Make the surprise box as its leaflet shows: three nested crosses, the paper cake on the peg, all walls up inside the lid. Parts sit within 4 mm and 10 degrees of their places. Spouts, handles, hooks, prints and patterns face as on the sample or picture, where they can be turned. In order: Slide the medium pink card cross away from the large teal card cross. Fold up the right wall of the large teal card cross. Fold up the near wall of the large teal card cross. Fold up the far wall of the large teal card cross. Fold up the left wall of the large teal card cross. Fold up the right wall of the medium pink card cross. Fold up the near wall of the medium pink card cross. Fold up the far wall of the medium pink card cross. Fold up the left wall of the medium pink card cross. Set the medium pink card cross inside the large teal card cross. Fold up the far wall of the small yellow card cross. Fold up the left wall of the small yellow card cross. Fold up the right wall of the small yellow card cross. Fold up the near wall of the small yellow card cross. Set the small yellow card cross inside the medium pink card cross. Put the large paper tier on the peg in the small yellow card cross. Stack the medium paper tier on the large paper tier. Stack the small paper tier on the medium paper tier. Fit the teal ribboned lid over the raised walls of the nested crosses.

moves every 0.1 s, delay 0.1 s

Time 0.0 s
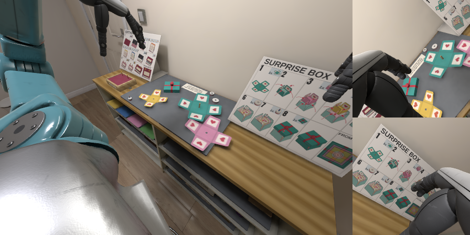C546 R565525294500600500580500561096t515488623i521606624m504606625e577495215 L460528349500600500420500439096t515512623i521394624m504394625e400538326 E552546

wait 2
R500501500 L500501500
Re500497499 Le495496495
Re500495498 Le491493492
R500500500e500493498 L500500500e489490490
Re500493498 Le489490489
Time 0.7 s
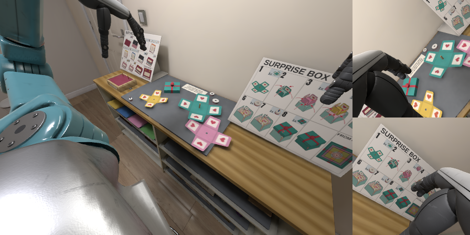C546 R566527295500600500580500561096t515488623i521606624m504606625e578496215 L461530350500600500420500439096t515512623i521394624m504394625e399539325 E552546

Re499491497 Le488488488
Re499490497 Le488487487
Re499489497 Le487486487
Re499488497 L500501500e487484486
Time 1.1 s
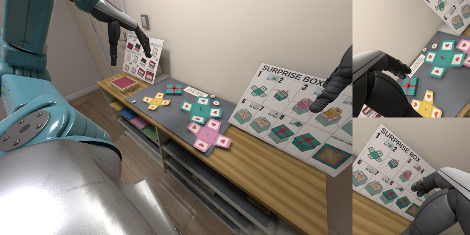C546 R569534297500600500580500561096t515488623i521606624m504606625e580499216 L464536352500600500420500439096t515512623i521394624m504394625e398540322 E552546

Re498487497 Le487483486
Re498488497 Le488483488
Re498488497 Le488482488
R500501500e498488497 L500500500e489481488
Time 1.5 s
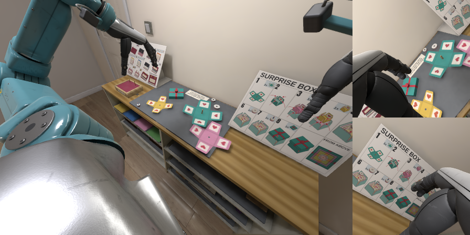C546 R573543300500600500580500561096t515488623i521606624m504606625e584503218 L468546355500600500420500439096t515512623i521394624m504394625e396543320 E552546

Re498489498 Le490483490
Re497488498 Le491482491
Re497487498 Le491481491
Re497487498 Le491480491
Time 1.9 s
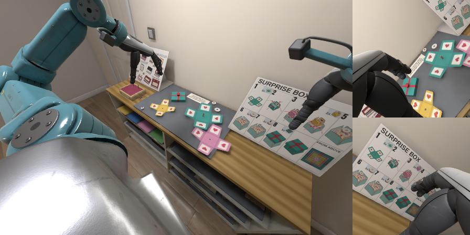C546 R577553303500600500580500561096t515488623i521606624m504606625e586507220 L471555358500600500420500439096t515512623i521394624m504394625e396545319 E552546

R500499500e496487498 L500499500e491480492
Re497489499 Le493482493
Re498492499 Le495485495
R500500500e498493499 Le496488496
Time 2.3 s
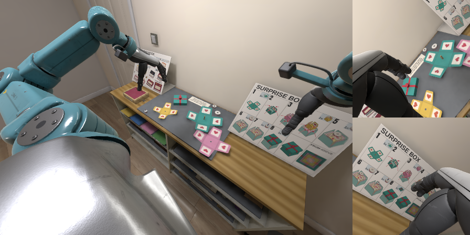C546 R580562306500600500580500561096t515488623i521606624m504606625e588511222 L475564361500600500420500439096t515512623i521394624m504394625e396546318 E552546

Re498494499 L499499500e497491497
Re499495499 Le498494498
R500498500
hold
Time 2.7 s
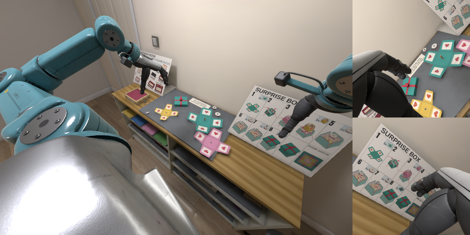C546 R582566307500600500579500561096t515488623i521606624m504606625e589513223 L476569362500600500420500439096t515512623i521394624m504394625e396546318 E552546

R500501500
L501499500
hold
hold
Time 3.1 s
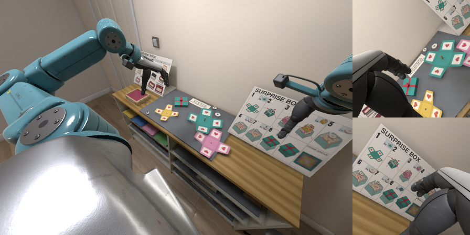C546 R582567307500600500580500561096t515488623i521606624m504606625e589514223 L476569362500600500420500439096t515512623i521394624m504394625e396547318 E552546

hold
B501503500
B506510500
B512521500
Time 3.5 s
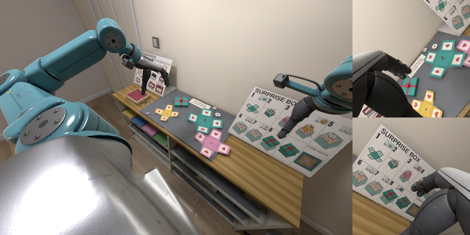C546 R582567307500600500579500561096t515488623i521606624m504606625e589514223 L477569362500600500420500439096t515512623i521394624m504394625e396547318 E552546

B519533501
B524542501
B528549501
B530553500
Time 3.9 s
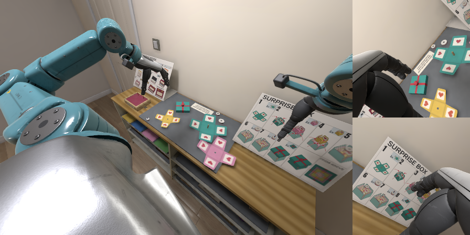C546 R582567307500600500579500561096t515488623i521606624m504606625e590514220 L477569362500600500420500439096t515512623i521394624m504394625e397547316 E552546

B531555500
B530554501
B529551501
B526546501
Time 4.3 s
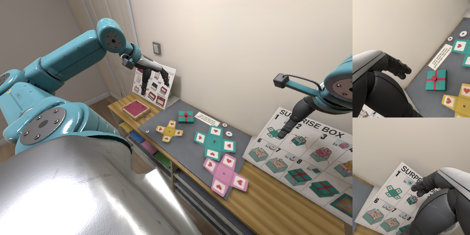C546 R582567307500600500580500561096t515488623i521606624m504606625e590514220 L477569362500600500420500439096t515512623i521394624m504394625e397547315 E552546

B522538500
B516529500
B510518500
hold
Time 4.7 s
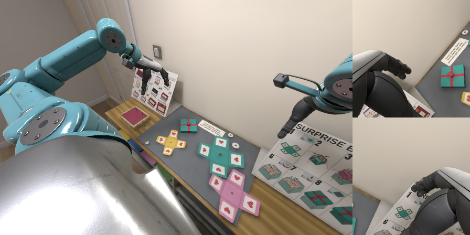C546 R582567307500600500580500561096t515488623i521606624m504606625e589514222 L477569362500600500420500439096t515512623i521394624m504394625e397547317 E552546

hold
hold
hold
hold
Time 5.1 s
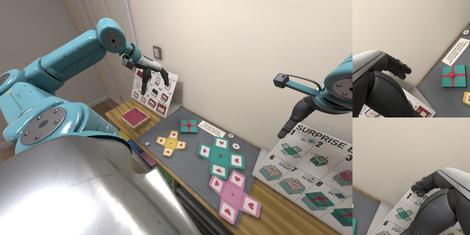C546 R582567307500600500580500561096t515488623i521606624m504606625e589514224 L477569362500600500420500439096t515512623i521394624m504394625e396547319 E552546

hold
hold
E498500
E483502
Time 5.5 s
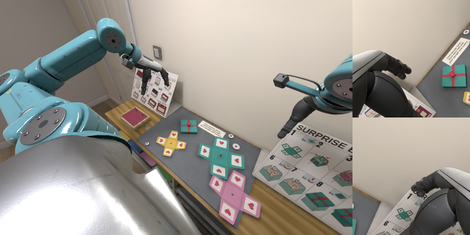C546 R582567307500600500579500561096t515488623i521606624m504606625e589514224 L477569362500600500420500439096t515512623i521394624m504394625e396547319 E552546

E455504
E420507
E390510
E372512
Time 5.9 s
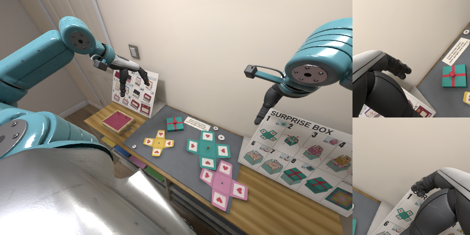C547 R564566323500600500565500576096t515488623i521606624m504606625e589513243 L449569355500600500435500424096t515512623i521394624m504394625e380546295 E540547

E368512
E379511
E405509
E441506
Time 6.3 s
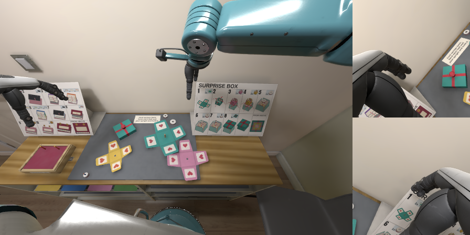C550 R506565345500600500515500599096t515488623i521606624m504606625e569512289 L392568312500600500484500401096t515512623i521394624m504394625e364545225 E509550

hold
hold
hold
hold
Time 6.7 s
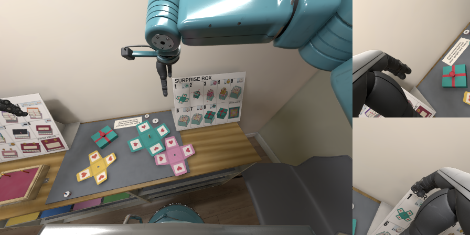C551 R489565345500600500501500600096t515488623i521606624m504606625e560512299 L381567295500600500499500400096t515512623i521394624m504394625e366545205 E500550

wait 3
Li499500500m500505500
Li497500500m500529496
Li495500500m501554477
Li495500500m502553460
Lm501532455
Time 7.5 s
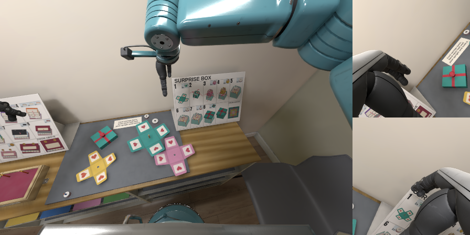C551 R489565345500600500501500600096t515488623i521606624m504606625e560512299 L381567295500600500499500400088t515512623i518395624m505424620e366545205 E500550

hold
hold
Lm500501496
hold
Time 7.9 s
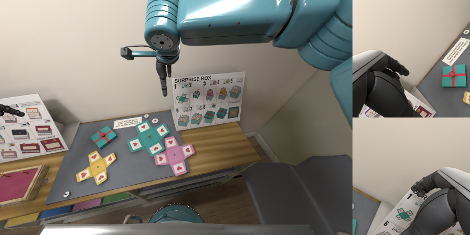C551 R489565345500600500501500600096t515488623i521606624m504606625e560512299 L381567295500600500499500400072t515512623i515395624m506456576e366545205 E500550

hold
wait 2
Lt500507498i507489496m500504491
Lt501516493i508486494m500503490
Lt502518491i508489495m500502491
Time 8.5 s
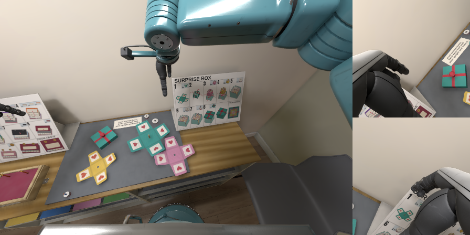C551 R489565345500600500501500600096t515488623i521606624m504606625e560512299 L381567295500600500499500400077t515516622i519389622m506459570e366545205 E500550

Li504492495
Li502491495
hold
Li501492495
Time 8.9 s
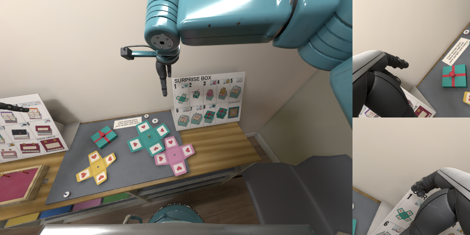C551 R489565345500600500501500600096t515488623i521606624m504606625e560512299 L381567295500600500499500400096t517531614i524379617m506460564e366545205 E500550

Li501492494
Li501492494
Li501492493
Li501492493
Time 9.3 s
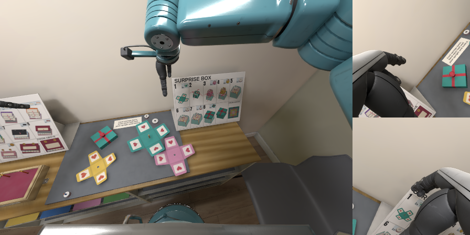C551 R489565345500600500501500600096t515488623i521606624m504606625e560512299 L381567295500600500499500400096t517531614i525371612m506460564e366545205 E500550

Li501493493
Li501493493
Rm500499500 Li501493493
Ri498500500m500485500 Li501493493
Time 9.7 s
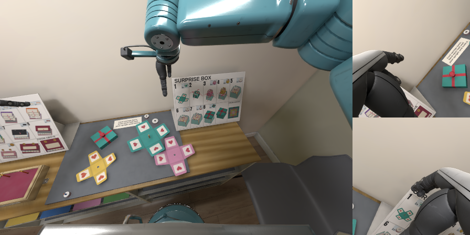C551 R489565345500600500501500600096t515488623i521606624m504606625e560512299 L381567295500600500499500400096t517531614i526366607m506460564e366545205 E500550

Ri496500500m500453485 Li500493492
Ri495500500m501445465 Li500493492
Rm502457453 Li500493492
Ri498500500m502481463 Li501494492
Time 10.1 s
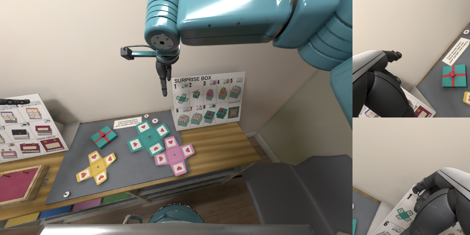C551 R489565345500600500501500600077t515488623i517605624m505554602e560512299 L381567295500600500499500400096t517531614i526360602m506460564e366545205 E500550

hold
Li501498498
Li500498497
Rt501489496i507512495m499497490
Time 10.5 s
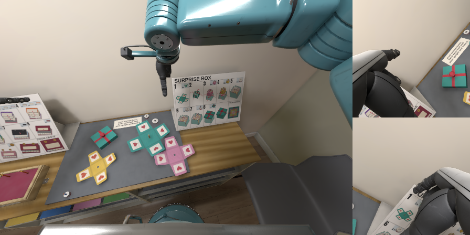C551 R489565345500600500501500600072t515488623i516605624m506543574e560512299 L381567295500600500499500400096t517531614i527356596m506460564e366545205 E500550

Rt502482492i508510496 Li500501500
Rt502483492i507509496m499498491 Li500501501
Rt501489494i504511493
Ri502512492
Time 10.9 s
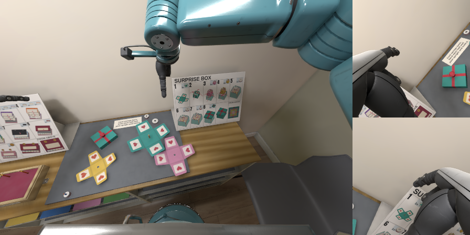C551 R489565345500600500501500600090t517474617i523616620m505541564e560512300 L381567295500600500499500400096t517531614i527356596m506460564e366545205 E500550

Ri502513491
Ri501515489
Ri501514488
Ri501511488
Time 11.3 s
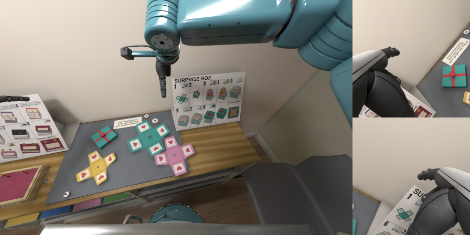C551 R489565345500600500501500600096t517470615i526634607m505541564e560512299 L381567295500600500499500400096t517531614i527356596m506460564e366545205 E500550

Ri501507492
Ri501507492
hold
hold
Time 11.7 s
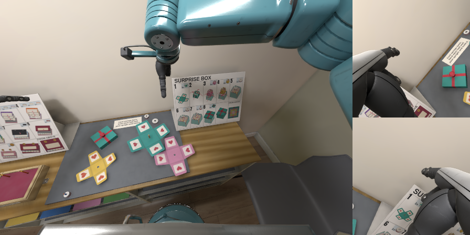C551 R489565345500600500501500600096t517470615i526642599m505541564e560512299 L381567295500600500499500400096t517531614i527356596m506460564e366545205 E500550

Ri500501498
L500501500
L500502500500500499500
Ri500502497 L500504500500500498500
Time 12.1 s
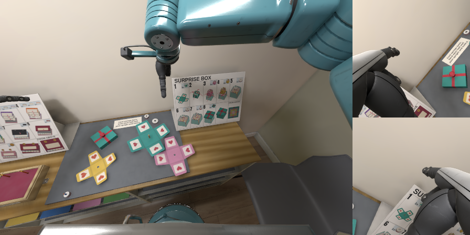C551 R489565345500600500501500600096t517470615i526642599m505541564e560512299 L381568295500600500499500400096t517531614i527356596m506460564e366545205 E500550

L500505500499500497500e500506501
L501506500499499496500e500509502
Re500500500 L501508501499499495500e500511502
Re499499500 L502509501499500495500e501511501
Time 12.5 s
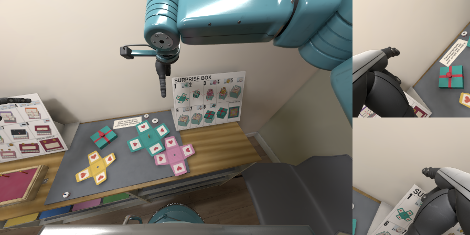C551 R489565345500600500501500600096t517470615i526642599m505541564e560512299 L382569295505600499500499400096t517531614i527356596m506460564e367546205 E500550

L503511501499500494500e501512502
L504512501499500493500e502514502
L505514502499500492500e502516504
Ri501503496 L506515504499501492500e502517505
